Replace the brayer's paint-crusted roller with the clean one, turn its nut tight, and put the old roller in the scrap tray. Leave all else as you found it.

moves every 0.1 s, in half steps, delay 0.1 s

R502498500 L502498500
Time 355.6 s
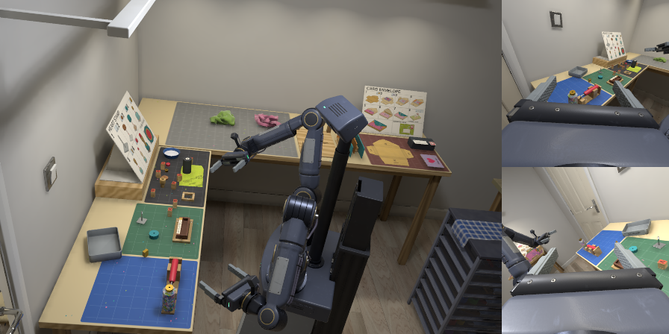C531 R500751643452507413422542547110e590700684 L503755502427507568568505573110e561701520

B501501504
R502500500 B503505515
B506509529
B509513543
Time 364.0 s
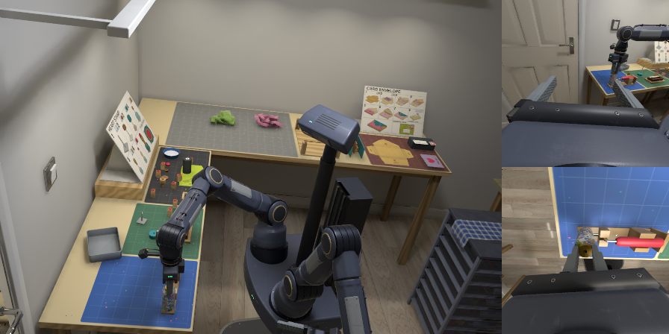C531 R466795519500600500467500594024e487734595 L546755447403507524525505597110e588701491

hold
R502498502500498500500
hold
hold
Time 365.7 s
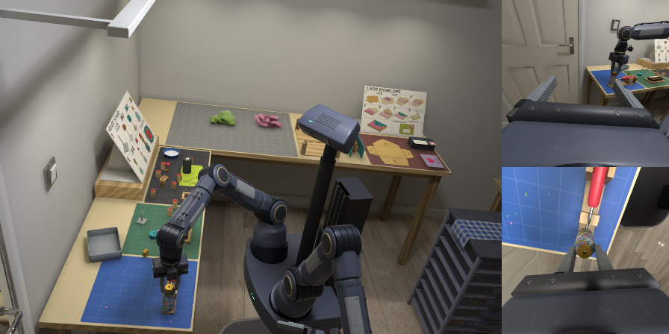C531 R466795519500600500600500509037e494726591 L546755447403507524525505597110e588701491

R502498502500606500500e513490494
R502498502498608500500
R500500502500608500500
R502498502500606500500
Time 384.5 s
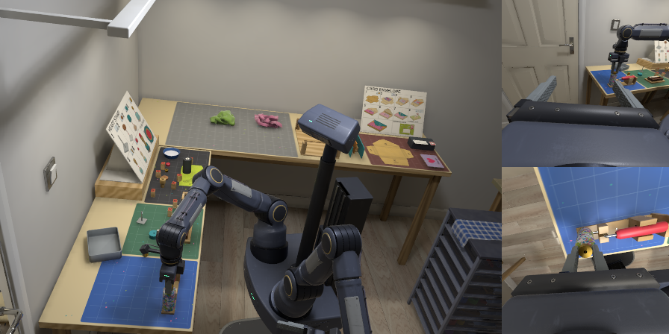C531 R466794519500600500496500600026e488732594 L546756447403507524525505597110e588701491

R502498502500438500500
R500498502498480500500
hold
R502498502500500500500
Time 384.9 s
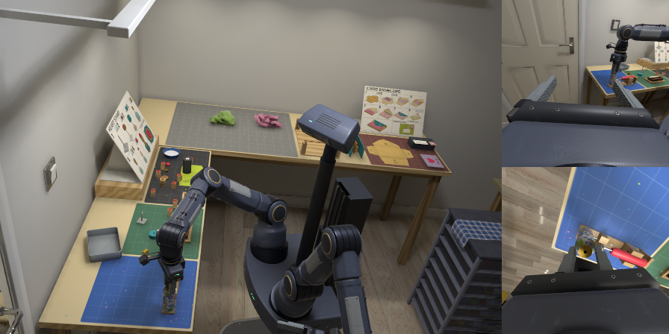C531 R466794519500600500450500587037e487734595 L546755447403507524525505597110e588701491

hold
hold
hold
R502498502500546500500e502500498
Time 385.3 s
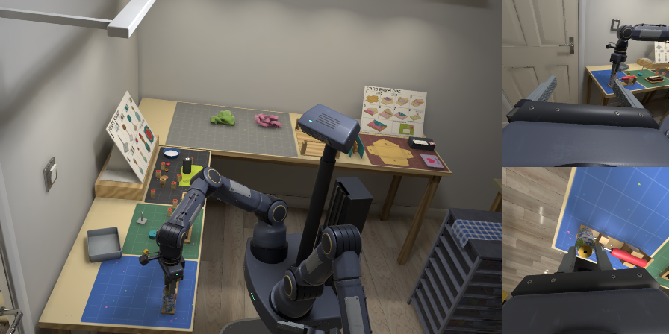C531 R466794519500600500450500587037e487734595 L546755447403507524525505597110e588701491

R502498502500592500500
R502498502500606500500
R500498502500608502500
R500498502500608502500
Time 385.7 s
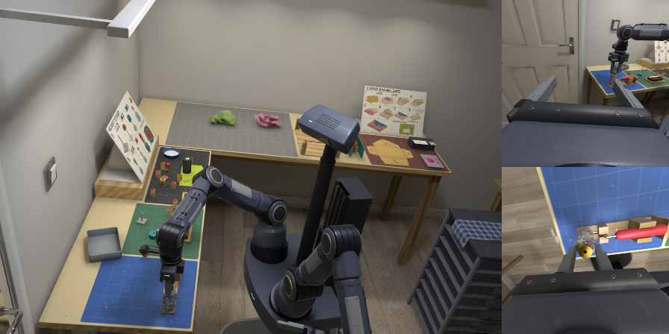C531 R466794519500600501523499597037e489731594 L546755447403507524525505597110e588701491

R502498502498608500500
R502498502498608500500e510490498
R501498504500608500500
R502498502500608500500
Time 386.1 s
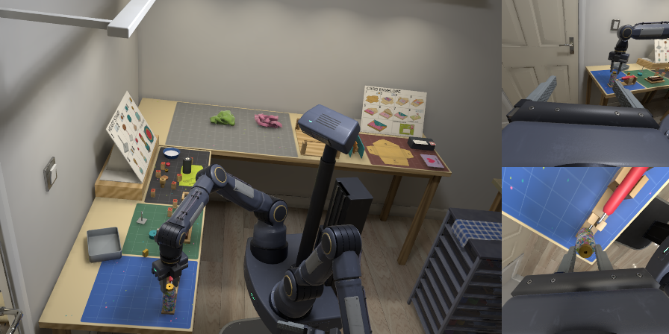C531 R466794519500600500587500548037e492728593 L546756447403507524525504597110e588701491

R502498500500606500500
R502498502500608500500
R502498502500610500500
R502498502500606500500e511490494
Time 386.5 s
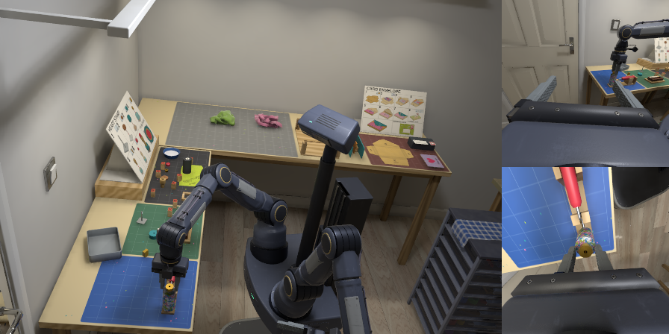C531 R466794519500600500595500468037e496724591 L546755447403507524525505597110e588701491

R502498502500606500500
R499498504500606500500
R502498502500608502500
R502498502500606502500
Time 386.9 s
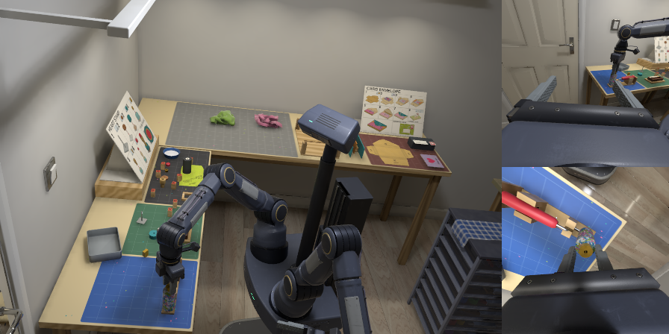C531 R466794519500600500542500409037e500722589 L546756447403507524525505597110e588701491

R502500502500608500500
R502500502498606500500
R502498502498606500500
R502496502500608500500
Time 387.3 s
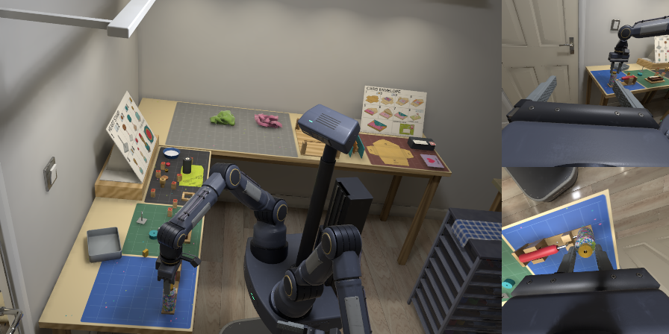C531 R466794519500600500462500408037e504719586 L546755447403507524525505597110e588701491

R502498502500606500500e514496488
R502500502500608500500
R500498502500610502500
R502498502500606502500
